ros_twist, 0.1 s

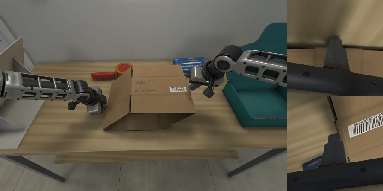R 538 -208 138, 35 18 -92, 2 98 20, 0. L 527 193 16, 36 -14 -92, 93 13 34, 0. Base. Head 0 49. Camera 117 0 563, 66 0 -75, 0 -100 0

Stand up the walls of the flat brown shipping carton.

right_twist: {linear: {x: -0.007, y: 0.161, z: 0.096}, angular: {x: 0.20, y: 0.01, z: 0.01}}
right_gripper: {position: 0.000}
left_twist: {linear: {x: 0.005, y: 0.015, z: 0.008}, angular: {x: -0.68, y: -0.03, z: -0.28}}
left_gripper: {position: 0.001}
cmd_vel: {linear: {x: 0.000, y: 0.000}, angular: {z: 0.00}}
head: {pan: 0.00, tilt: 0.00}
